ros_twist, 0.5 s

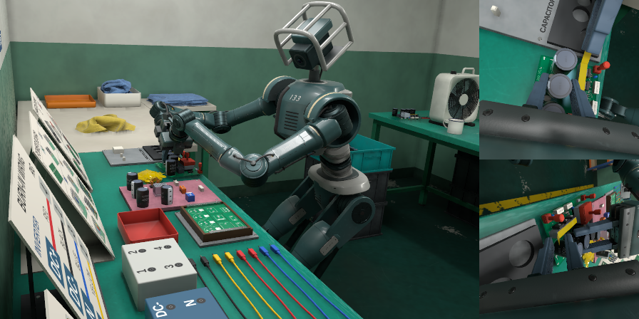R 508 -163 50, -16 81 -57, -11 56 82, 18. L 532 -80 47, 13 -61 -78, -98 -20 0, 34. Base. Camera 768 1534 528, -28 -92 -28, -96 28 5

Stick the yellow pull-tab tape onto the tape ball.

right_twist: {linear: {x: -0.003, y: 0.019, z: -0.018}, angular: {x: 0.00, y: 0.00, z: 0.00}}
right_gripper: {position: 0.018}
left_twist: {linear: {x: 0.000, y: 0.000, z: 0.000}, angular: {x: 0.00, y: 0.00, z: 0.00}}
left_gripper: {position: 0.001}
cmd_vel: {linear: {x: 0.000, y: 0.000}, angular: {z: 0.000}}
